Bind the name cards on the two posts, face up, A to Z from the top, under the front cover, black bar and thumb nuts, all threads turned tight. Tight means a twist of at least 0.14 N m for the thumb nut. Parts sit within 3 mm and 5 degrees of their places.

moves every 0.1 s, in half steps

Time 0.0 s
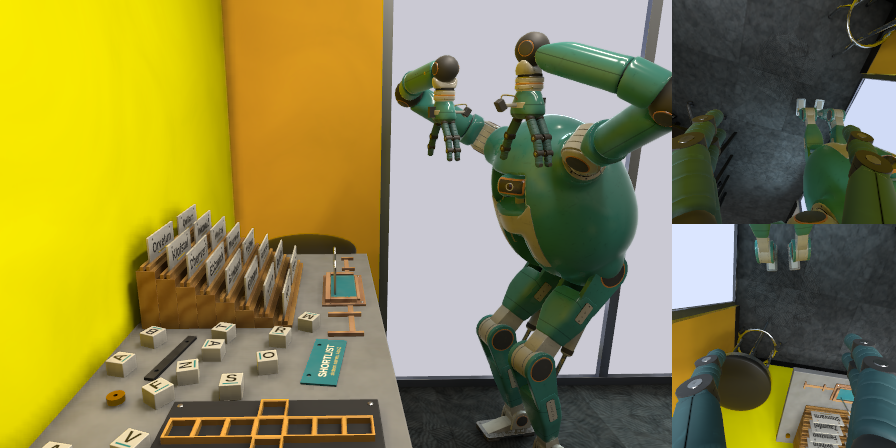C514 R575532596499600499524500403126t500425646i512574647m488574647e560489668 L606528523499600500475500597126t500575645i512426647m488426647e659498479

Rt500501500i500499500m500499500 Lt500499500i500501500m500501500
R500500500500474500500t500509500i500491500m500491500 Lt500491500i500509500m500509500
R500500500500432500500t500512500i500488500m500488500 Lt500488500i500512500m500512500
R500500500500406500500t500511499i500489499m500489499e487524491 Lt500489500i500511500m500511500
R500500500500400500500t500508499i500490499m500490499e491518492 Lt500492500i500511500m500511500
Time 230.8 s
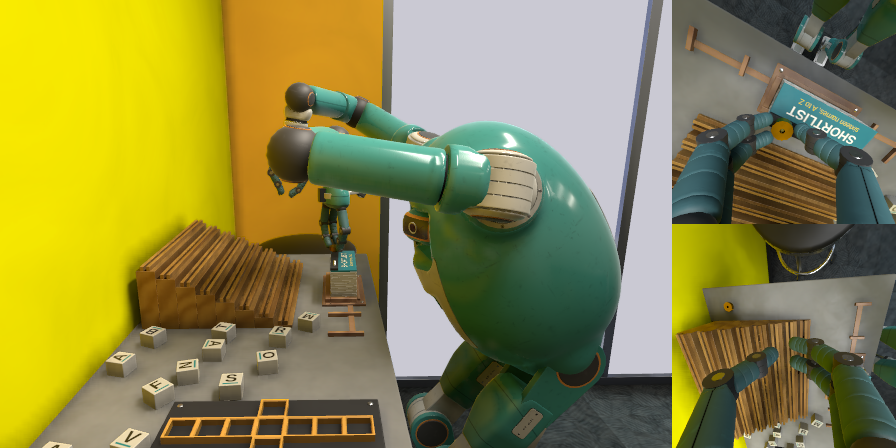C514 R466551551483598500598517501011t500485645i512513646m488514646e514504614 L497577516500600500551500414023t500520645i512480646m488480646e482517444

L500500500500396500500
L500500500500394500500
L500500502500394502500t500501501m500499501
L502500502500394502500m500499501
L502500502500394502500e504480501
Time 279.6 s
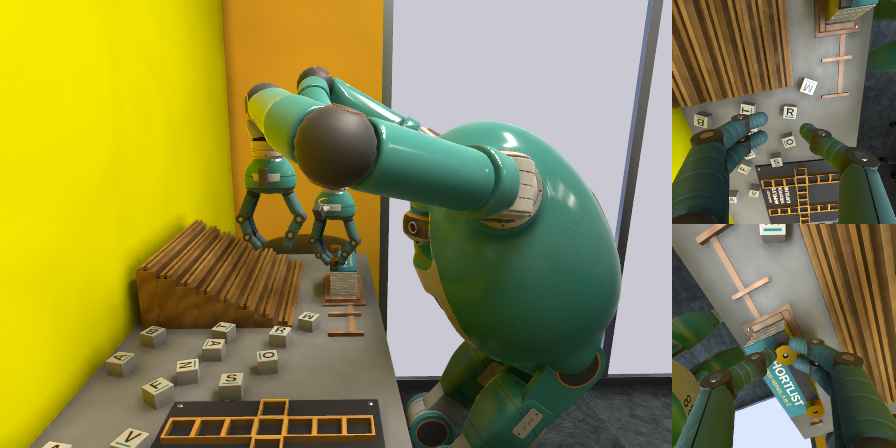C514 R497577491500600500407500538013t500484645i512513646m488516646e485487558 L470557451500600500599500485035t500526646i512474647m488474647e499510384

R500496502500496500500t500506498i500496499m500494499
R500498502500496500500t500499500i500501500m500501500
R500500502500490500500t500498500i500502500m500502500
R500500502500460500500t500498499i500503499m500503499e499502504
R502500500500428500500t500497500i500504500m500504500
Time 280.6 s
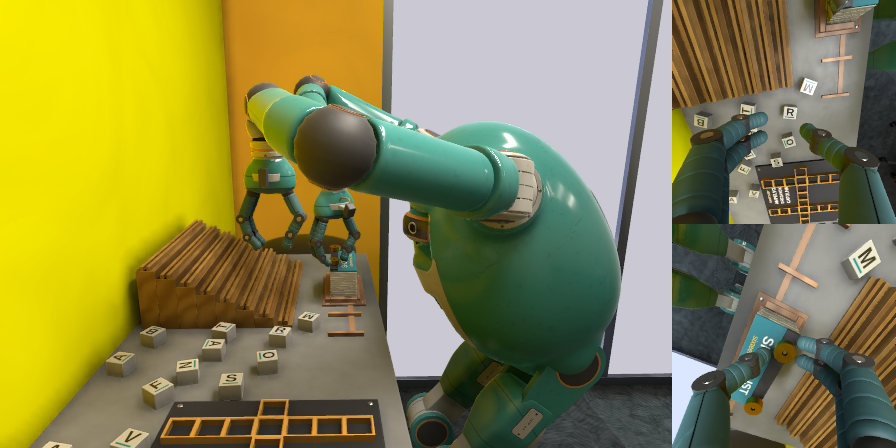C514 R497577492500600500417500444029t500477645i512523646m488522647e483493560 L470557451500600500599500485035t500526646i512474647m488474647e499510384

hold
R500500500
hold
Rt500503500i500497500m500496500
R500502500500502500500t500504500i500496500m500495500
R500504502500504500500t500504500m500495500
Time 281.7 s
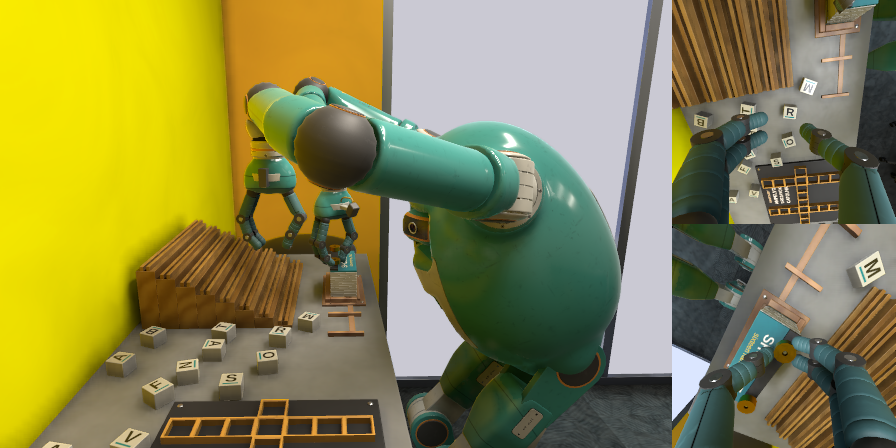C514 R497577492500600500419500442019t500481647i512517647m488516647e483493561 L470557451500600500599500485035t500526646i512474647m488474647e499510384

R502502500500504500500t500525487i500483492m500482491
R502500500500504500500t500527486i500481491m500480490
R500500500500504500500i500480491m500480491
R498498500500504500500m500482492
R500498500500504500500
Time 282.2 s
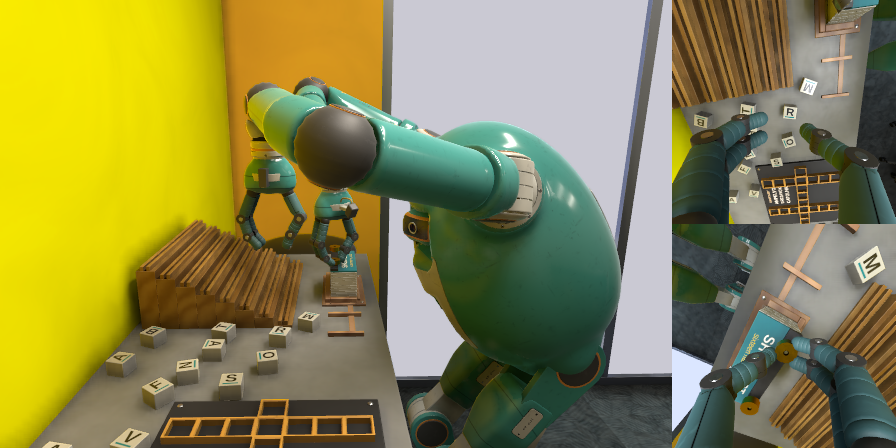C514 R497578492500600500416500446013t500484645i512516646m488513645e483493561 L470557451500600500599500485035t500526646i512474647m488474647e499510384

R500498500500504500500i500479491m500483493
hold
hold
R500500500502524500500
R500500498502542500500
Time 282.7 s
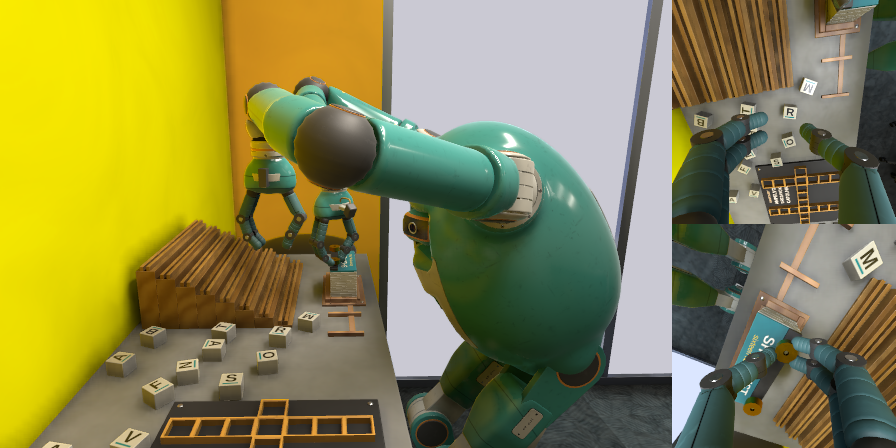C514 R497578492500600500412500453013t500484645i512516646m488513646e483493561 L470557451500600500599500485035t500526646i512474647m488474647e499510384

R500500498500532500500
hold
hold
R500500502500514500500
R500500502500524500500
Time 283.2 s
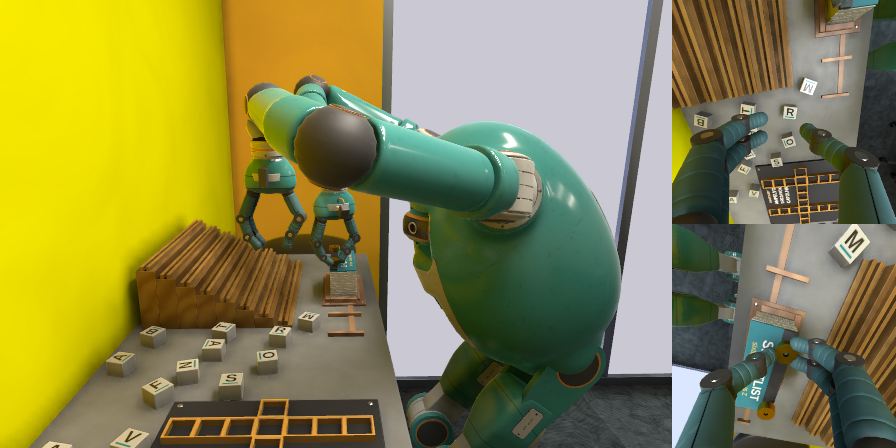C514 R497578492500600500405500470013t500485645i512514646m488514646e483492560 L470557451500600500599500485035t500526646i512474647m488474647e499510384

R502500502500518500500t500524488i500482492m500481491
hold
R500500502
hold
R500500502502502500500
R500500502502512500500e503492496
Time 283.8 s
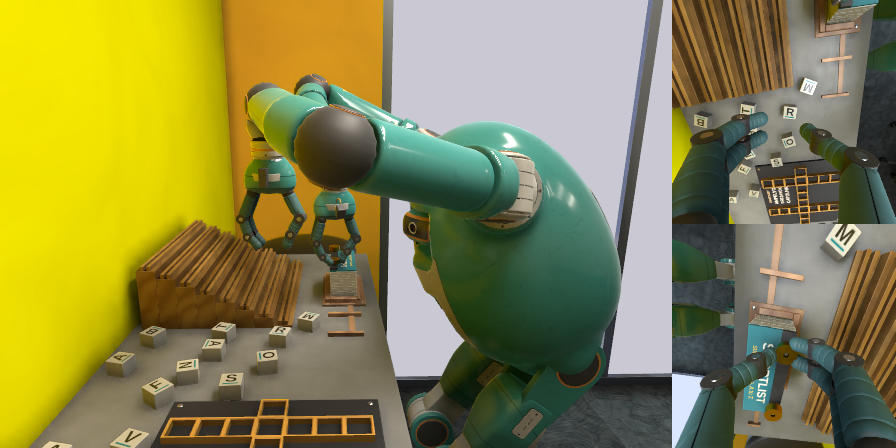C514 R497577492500600500403500477013t500485644i512514646m488515646e483491560 L470557451500600500599500485035t500526646i512474647m488474647e499510384

R500500502500518500500
R500502502500514500500
Rm500479491
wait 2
Rt500512495i500492497m500489496
Rt500501500i500499500m500499500
Rt500499500i500501500m500501500
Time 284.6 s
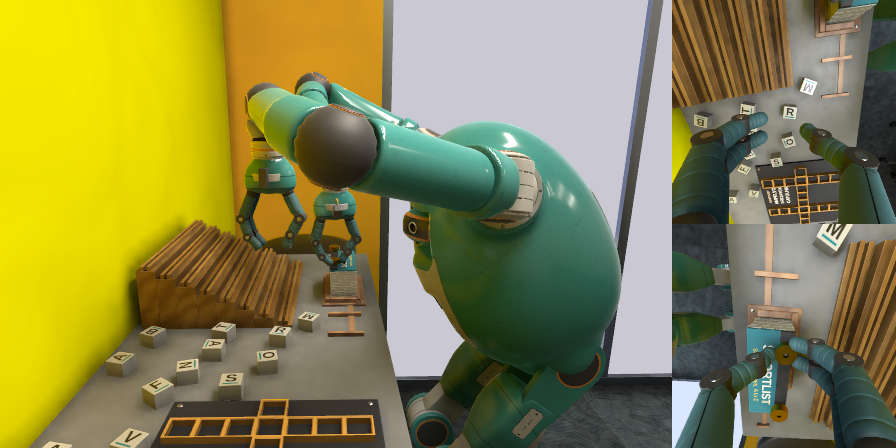C514 R497577492499600500401499486014t500484645i512514646m488516647e484490559 L470557451500600500599500485035t500526646i512474647m488474647e499510384

Rt500498500i500503500m500502500
Rt500497500i500504500m500503500
Rt500494500i500507500m500507500
Rt500493500i500508500m500506500
Rt500496500i500507500
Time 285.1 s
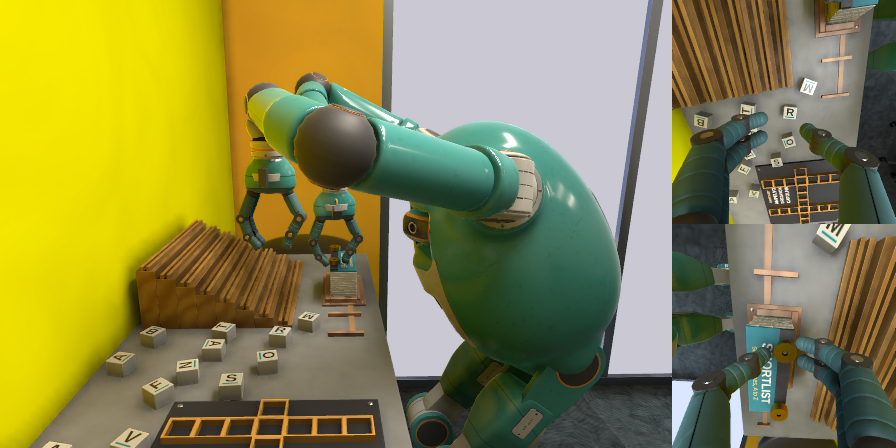C514 R497578492499600500401500487030t500476645i512522646m488523647e484490560 L470557451500600500599500485035t500526646i512474647m488474647e499510384

Ri500503500
hold
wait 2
R500490500
R500476500
R499468516
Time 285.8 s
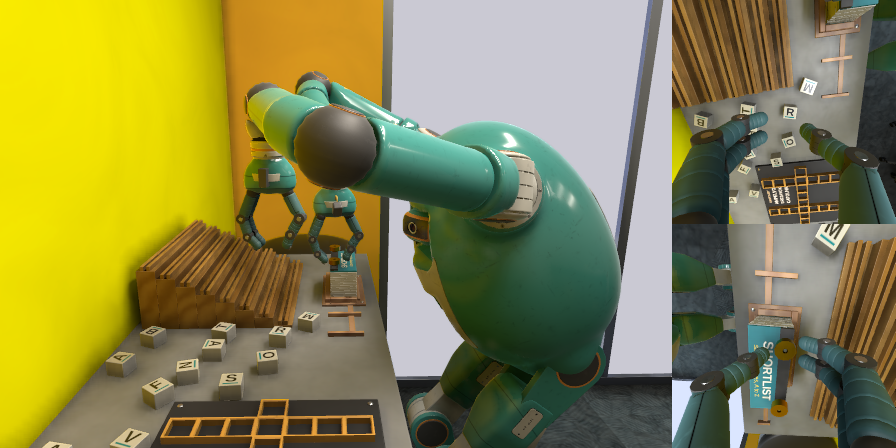C514 R497575492499600500401499486032t500475645i512524646m488524647e485489560 L470557451500600500599500485035t500526646i512474647m488474647e499510384

R498472549
R499482573e528492581
R501492586e534500593
R500502582500500498500e533510588
R498514567
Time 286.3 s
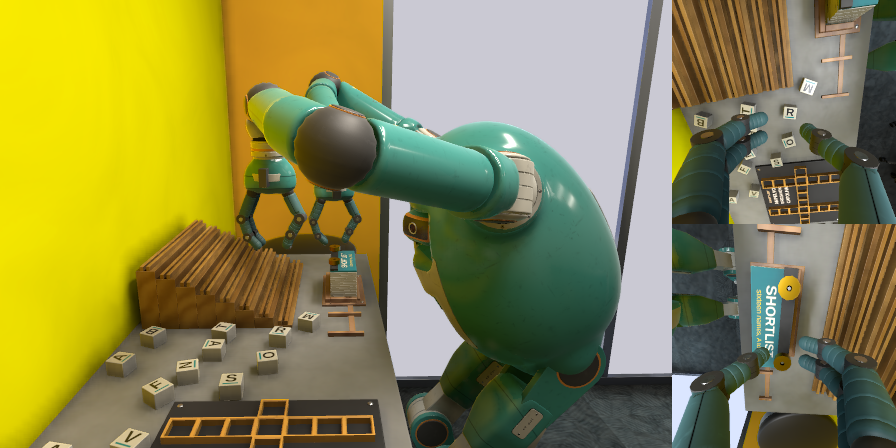C514 R497571511500600499401500487032t500475645i512524646m488524647e492489582 L470557451500600500599500485035t500526646i512474647m488474647e499510384

R499524543
R500530518
R499522504
R500510500
hold
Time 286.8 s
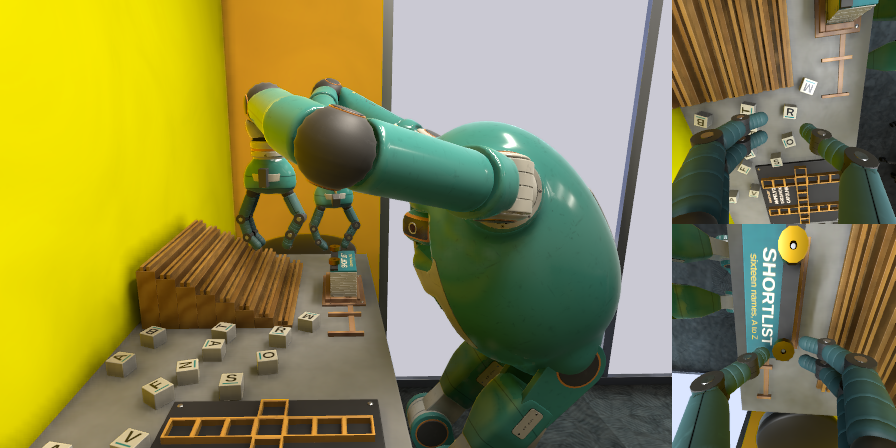C514 R497577517500600500401500486032t500475645i512524646m488524647e493493587 L470557451500600500599500485035t500526646i512474647m488474647e499510384

hold
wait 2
R500504498t500504500i500496500m500495500
R502506498500502500500
Rt500504501m500495500
R500500500500502500500t500504501i500496501m500495500
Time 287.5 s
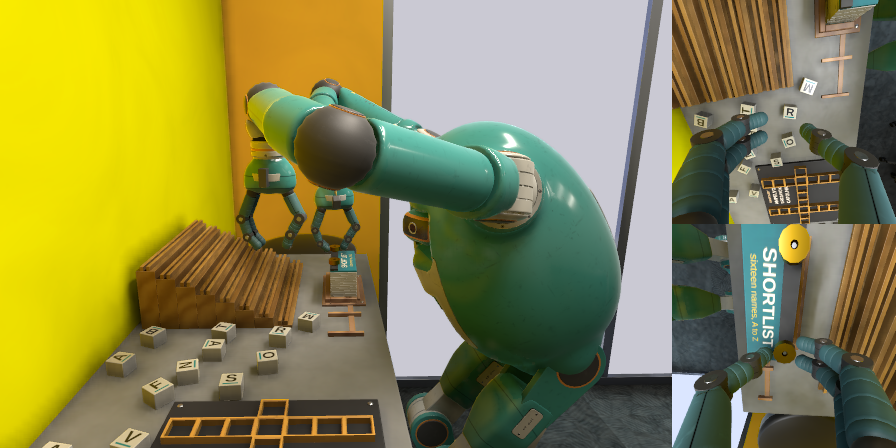C514 R497578517500600500401500487024t500479645i512521646m488519647e492493586 L470557451500600500599500485035t500526646i512474647m488474647e499510384

R500500500500502500500t500505500i500496501m500495500
R500500500500504500500t500506500i500496501m500495500
Rt500501500i500494500m500495500
R500500500500502500500t500502499i500498499m500499499
R500500500500502500500t500512495i500492497m500492497
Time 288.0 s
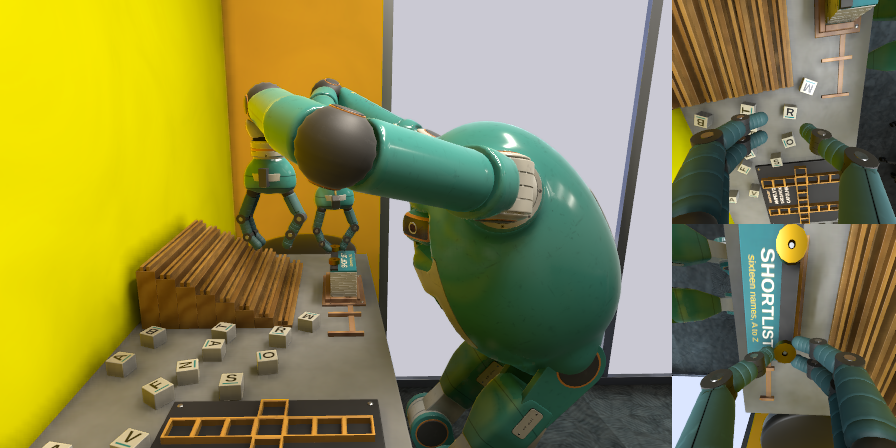C514 R497578517500600500401500490017t500482647i512517648m488515647e492493586 L470557451500600500599500485035t500526646i512474647m488474647e499510384

R500500500500506500500t500522489i500485493m500485493
R500500498500524500500t500528486i500480491m500480491
R500500498500538500500t500526487i500480491
R500500500500528500500t500525487
Rm500480491
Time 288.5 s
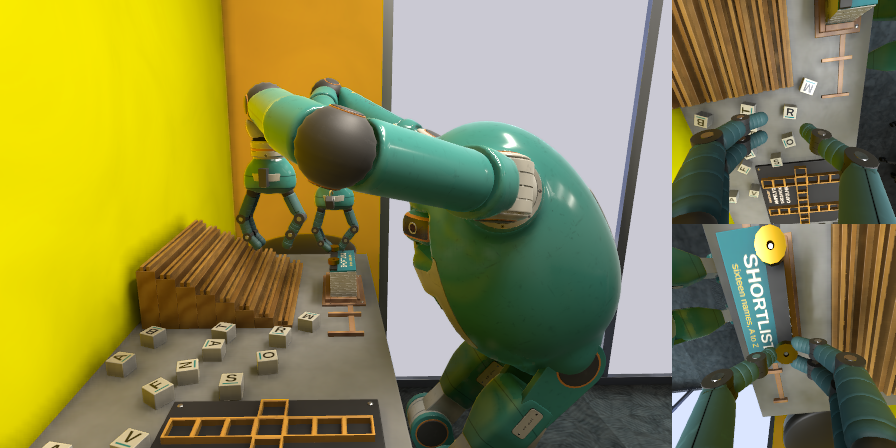C514 R497578516500600500400500509013t500485645i512516646m488514646e492493586 L470557451500600500599500485035t500526646i512474647m488474647e499510384

hold
R500498500500502500500
Rt500519491i500485494m500484494
Rt500507497i500495498m500495498
Rt500499500i500501500m500501500
Rt500498500i500502500m500502500
Rt500497500i500503500m500503500
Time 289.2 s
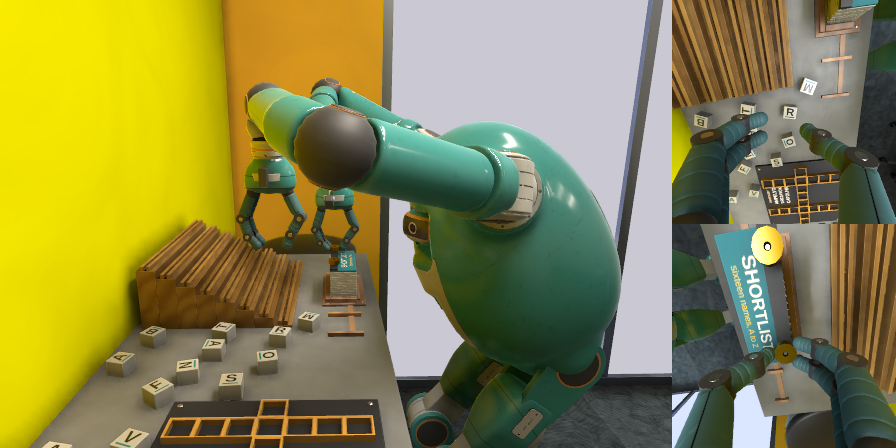C514 R497578516500600500401500510019t500482645i512518647m488517647e492492586 L470557451500600500599500485035t500526646i512474647m488474647e499510384

Rt500497500i500504500m500504500
Rt500488500i500512500m500512500
Rt500485500i500513500m500515500
hold
Rt500494500
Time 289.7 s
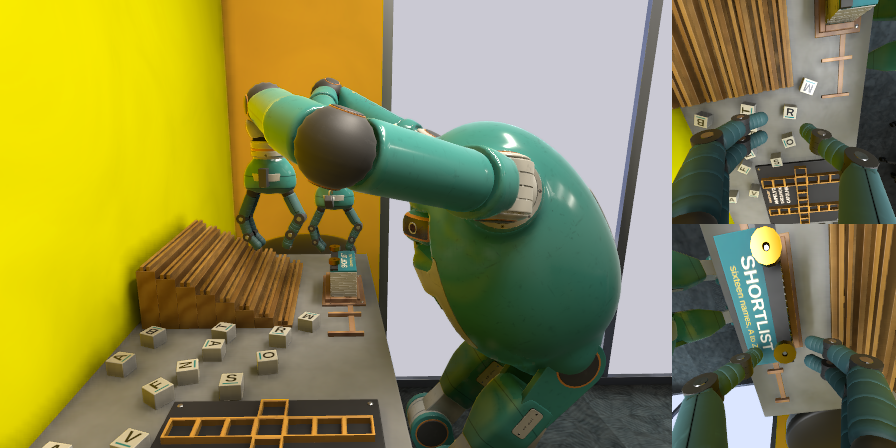C514 R497578516500600500401500511048t500467646i512531647m488532647e493492586 L470557451500600500599500485035t500526646i512474647m488474647e499510384

hold
Ri500501500
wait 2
R500498500
R500482500
R500460502e520476510
R498436510
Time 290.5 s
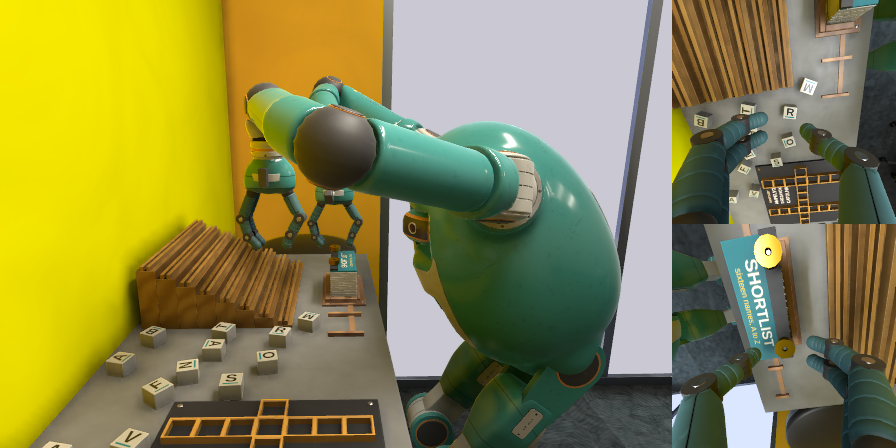C514 R497573517500600500401500511050t500466646i512533647m488533647e495490587 L470557451500600500599500485035t500526646i512474647m488474647e499510384

R498418522
R498414538
R500422551
R501442547
R499462533e524512532
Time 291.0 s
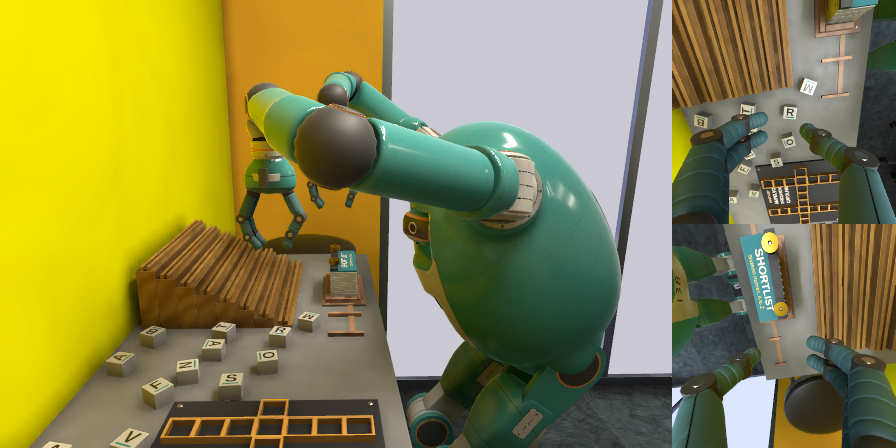C514 R497553527500600499401500511050t500466646i512533647m488533647e508487600 L470557451500600500599500485035t500526646i512474647m488474647e499510384

R499480514e507510514
R499496504
hold
R500500500
hold
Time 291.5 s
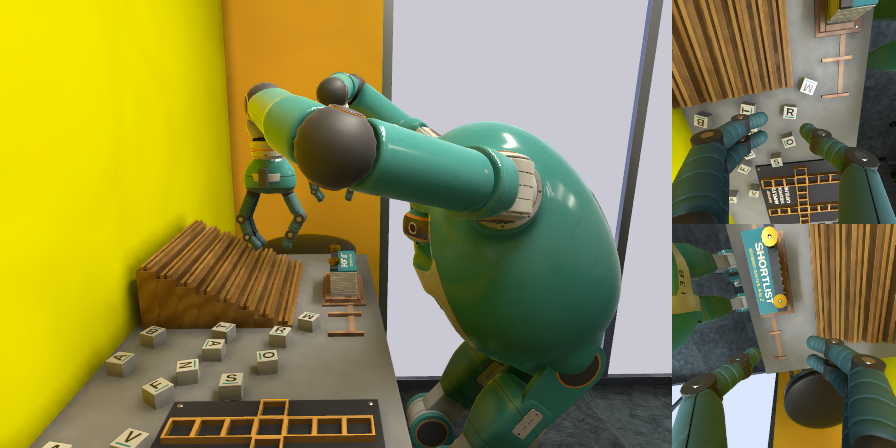C514 R497550529500600500401500511050t500466646i512533647m488533647e509489602 L470557451500600500599500485035t500526646i512474647m488474647e499510384

hold
hold
hold
hold
hold
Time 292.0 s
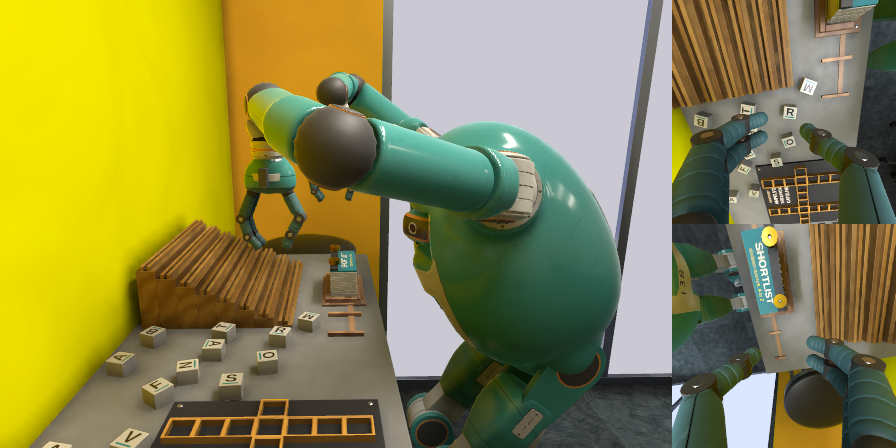C514 R497550529500600500401500511050t500466646i512533647m488533647e509489602 L470557451500600500599500485035t500526646i512474647m488474647e499510384

done
